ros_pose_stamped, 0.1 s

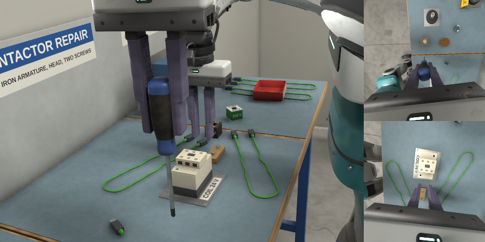R 407 -38 103, 1 0 -100, 99 -17 0, 23. L 368 318 287, 1 0 -100, 100 -5 1, 29. Base. Camera 218 734 478, 27 -88 -40, -96 -26 -7
right_pose: {position: {x: 0.4069, y: -0.0377, z: 0.1028}, orientation: {x: 0.765, y: 0.644, z: 0.003, w: 0.000}}
right_gripper: {position: 0.0225}
left_pose: {position: {x: 0.3684, y: 0.3180, z: 0.2872}, orientation: {x: 0.725, y: 0.689, z: 0.001, w: 0.003}}
left_gripper: {position: 0.0289}
base: {forward: 0.0000, left: 0.0000, turn_left: 0.000}

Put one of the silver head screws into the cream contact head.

right_pose: {position: {x: 0.3988, y: -0.0813, z: 0.0818}, orientation: {x: 0.765, y: 0.644, z: 0.001, w: 0.000}}
right_gripper: {position: 0.0214}
left_pose: {position: {x: 0.3681, y: 0.3179, z: 0.2876}, orientation: {x: 0.725, y: 0.689, z: 0.002, w: 0.002}}
left_gripper: {position: 0.0000}
